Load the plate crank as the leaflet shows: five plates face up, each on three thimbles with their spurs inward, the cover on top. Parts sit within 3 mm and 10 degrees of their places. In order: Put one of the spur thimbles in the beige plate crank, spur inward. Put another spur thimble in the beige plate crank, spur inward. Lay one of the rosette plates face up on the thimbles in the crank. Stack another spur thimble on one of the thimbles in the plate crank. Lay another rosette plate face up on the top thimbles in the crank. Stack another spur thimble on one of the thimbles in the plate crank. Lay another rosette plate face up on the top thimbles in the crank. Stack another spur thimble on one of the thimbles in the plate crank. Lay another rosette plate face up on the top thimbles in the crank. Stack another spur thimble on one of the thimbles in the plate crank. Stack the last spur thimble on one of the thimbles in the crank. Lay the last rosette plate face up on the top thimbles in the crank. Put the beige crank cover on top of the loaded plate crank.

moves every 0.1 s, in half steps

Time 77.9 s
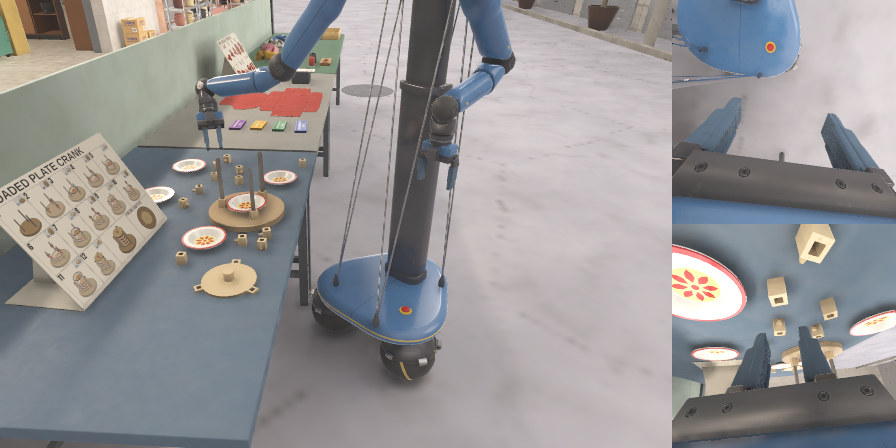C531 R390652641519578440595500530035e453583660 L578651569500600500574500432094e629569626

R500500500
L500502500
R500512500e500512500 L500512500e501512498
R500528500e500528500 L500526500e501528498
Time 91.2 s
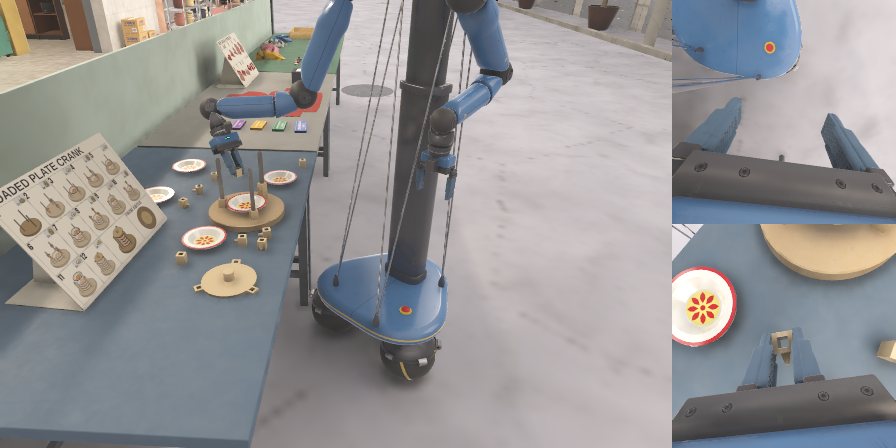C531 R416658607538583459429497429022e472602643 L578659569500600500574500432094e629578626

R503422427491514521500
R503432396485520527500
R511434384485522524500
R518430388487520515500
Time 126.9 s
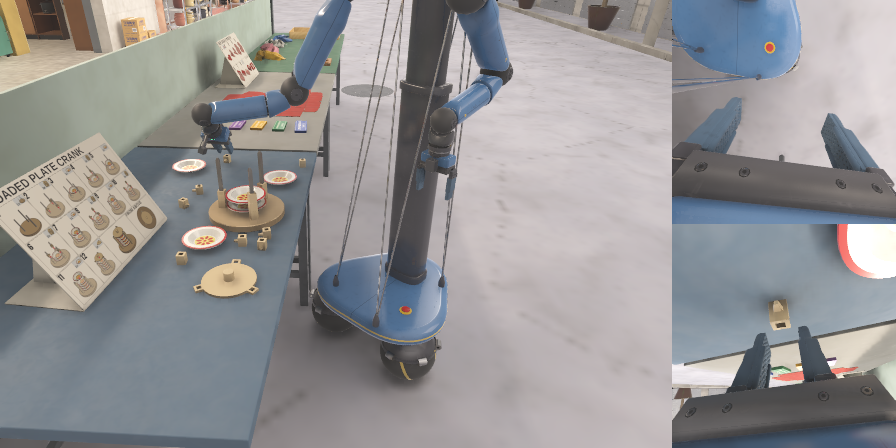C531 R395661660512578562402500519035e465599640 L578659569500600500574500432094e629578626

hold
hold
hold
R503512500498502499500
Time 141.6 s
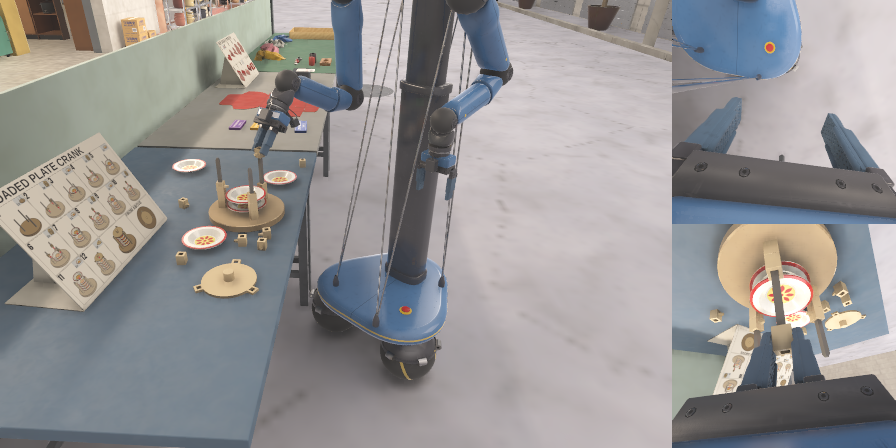C531 R442629570465578447583499445022e513607658 L578659569500600500574500432094e629578626

R500570500
R502572501
R502560501
R500544500
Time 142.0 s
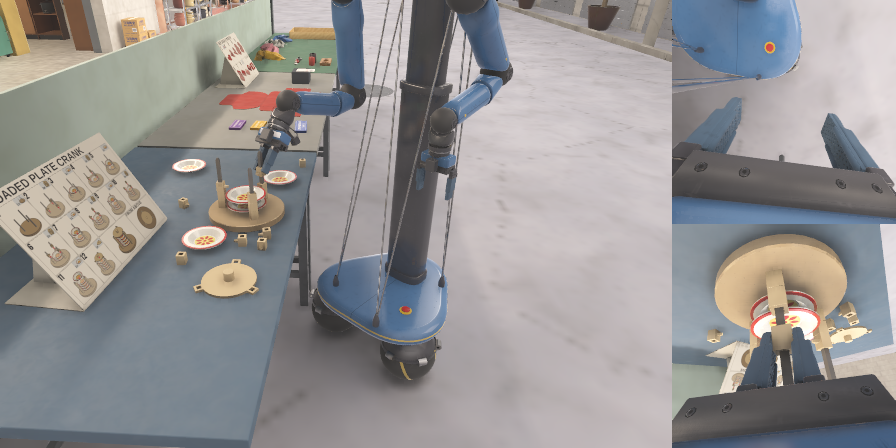C531 R442644570465578447583499445022e515606661 L578659569500600500574500432094e629578626

R500528500
R502518501500500500514
R502510501500500500509
R500504500
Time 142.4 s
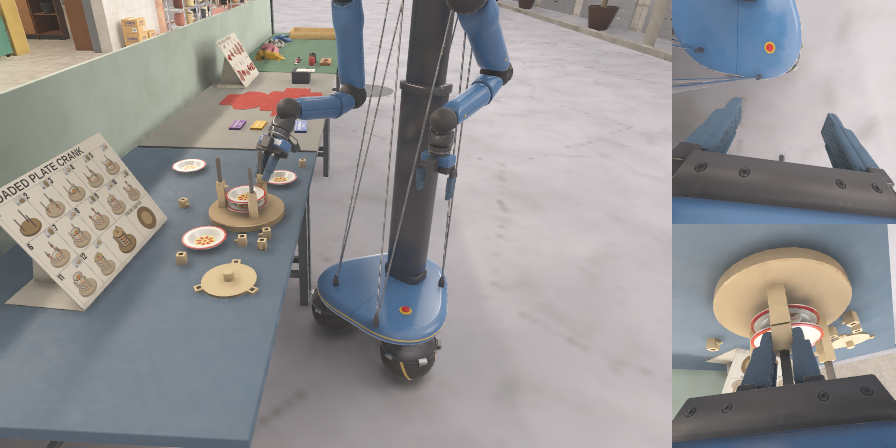C531 R442649570465577447583499445025e515606661 L578659569500600500574500432094e629578626

hold
hold
hold
hold
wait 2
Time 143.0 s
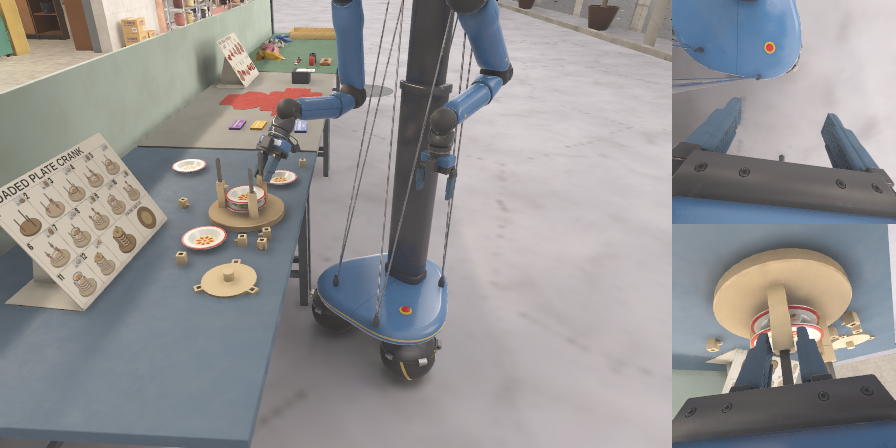C531 R442649570465578447583499445031e515606661 L578659569500600500574500432094e629578626

R505484509
R512464520
R517436532503500500500
R512420549509504502540
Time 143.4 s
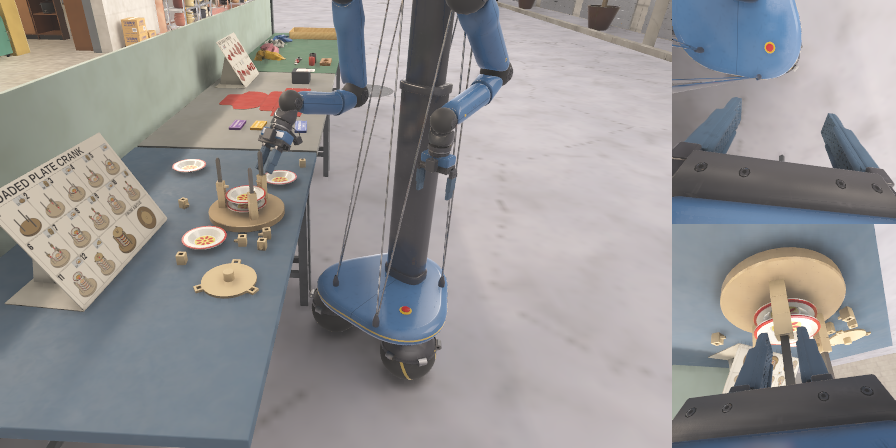C531 R444644573465578447583499445031e518606664 L578659569500600500574500432094e629578626

R473436574529514509540
R429464595548522514540
R400492596557528516540
R386514587560530519540
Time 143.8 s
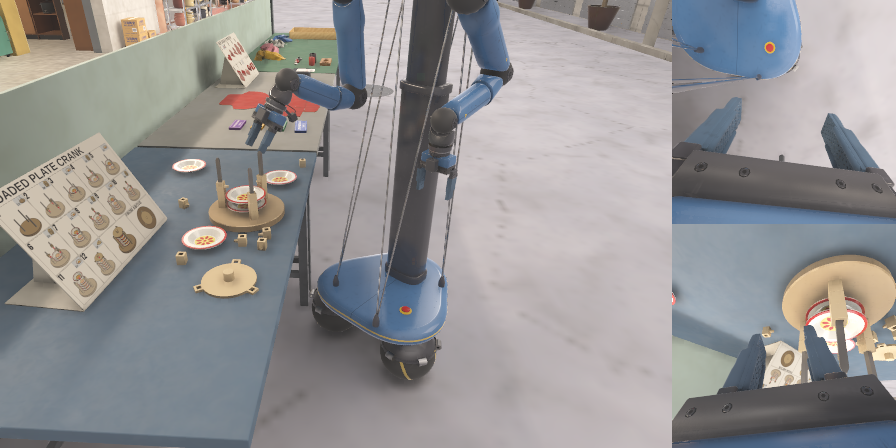C531 R432632592453585478574525437053e514607658 L578659569500600500574500432094e629578626

R381528578557530519530
R380534569554530519500
R383536566554528519500
R385536566553526521500
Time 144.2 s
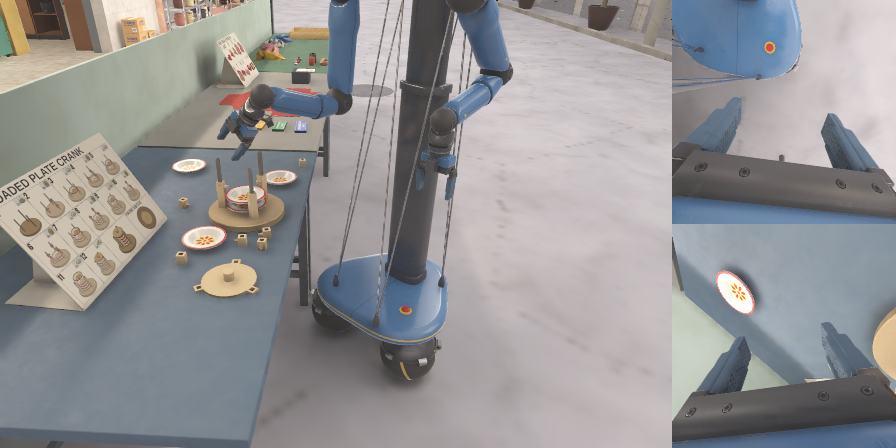C531 R410639606442580518557555439083e501608645 L578659569500600500574500432094e629578626

R389536564552524522500
R396534562550522524500
R410532558545518521500
R424532551537512518500
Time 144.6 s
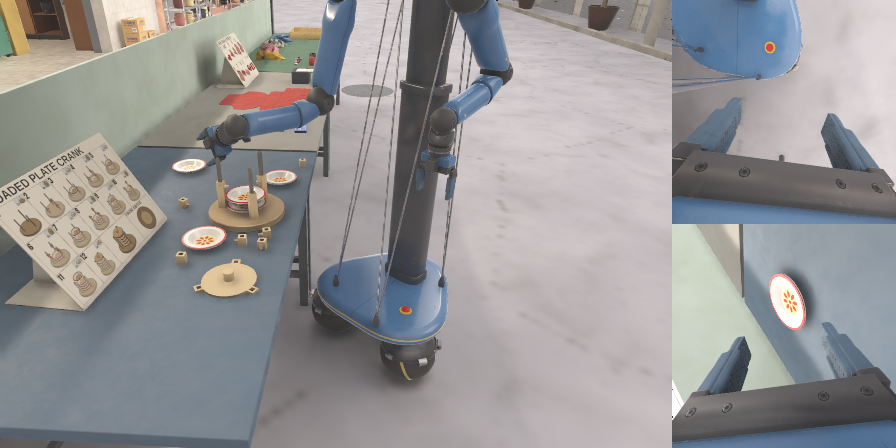C531 R384647621438553558534585460083e485605634 L578659569500600500574500432094e629578626

R437532544530508514500
R455530535518506510500
R474524522509502505500
R488512511503500503500
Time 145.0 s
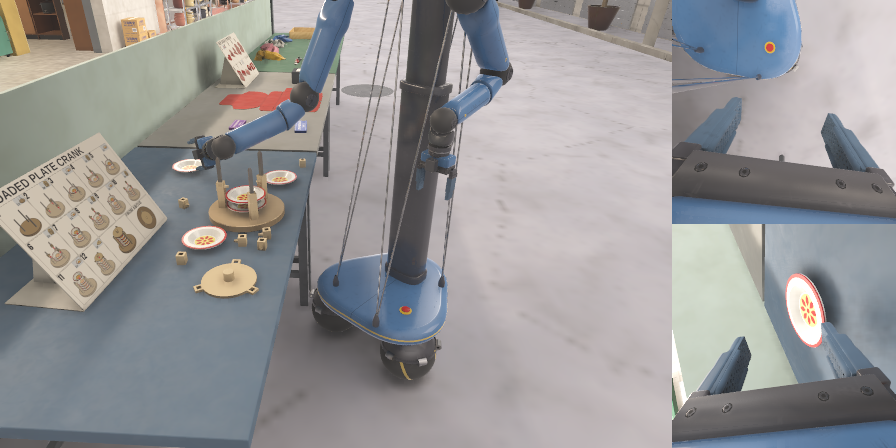C531 R374654629437538568526592472083e473600629 L578659569500600500574500432094e629578626

hold
R500500500
hold
hold
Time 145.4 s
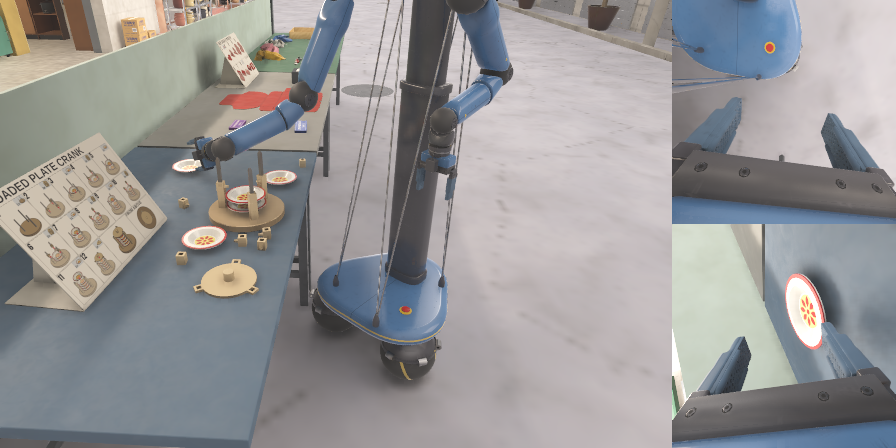C531 R374654630437538568526593472083e473600629 L578659569500600500574500432094e629578626

R496516502
R493532505
R491528508
R491516511
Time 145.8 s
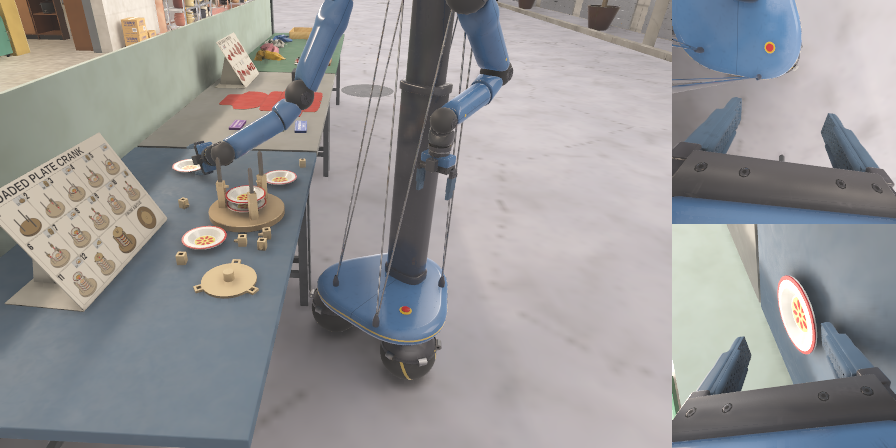C531 R373659631437538568526593472083e469598627 L578659569500600500574500432094e629578626

R490506512
R489502514
R489500514
R490500512
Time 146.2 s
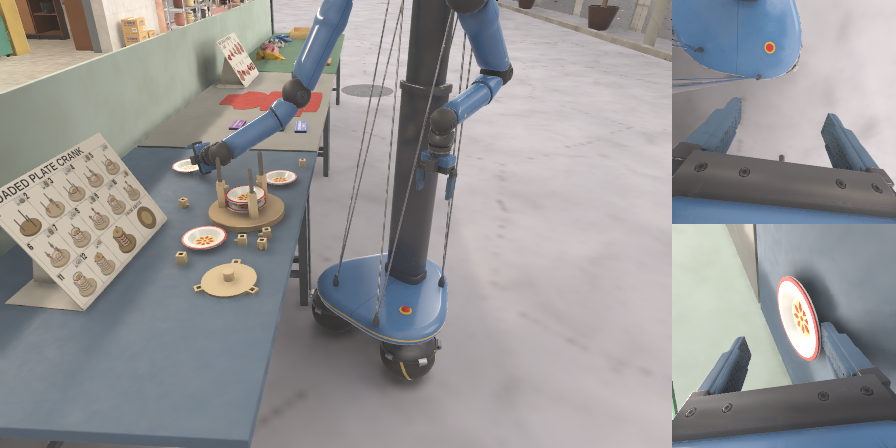C531 R370660633437538568526593472083e467597627 L578659569500600500574500432094e629578626

hold
hold
R499500502500500500460
R499500502500500500460
R499500502500502500460
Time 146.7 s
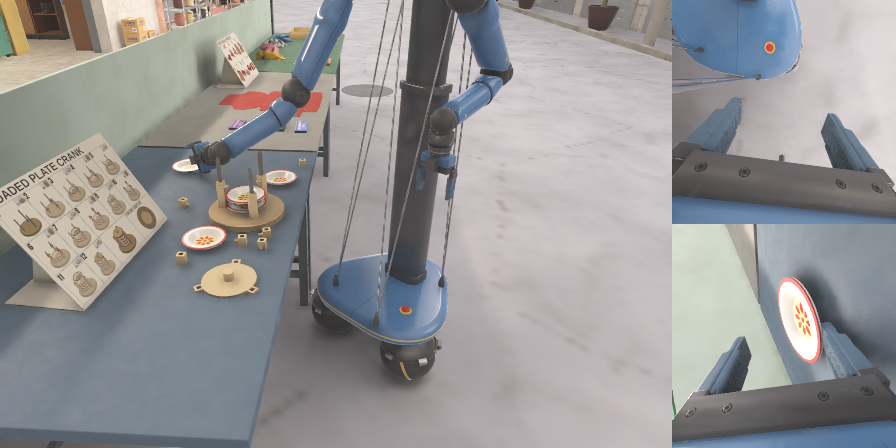C531 R369660634437538568526592472076e467597628 L578659569500600500574500432094e629578626

R500500500502502501460
R498498499502500501460
R500498500500500500460
R500498500500500500467
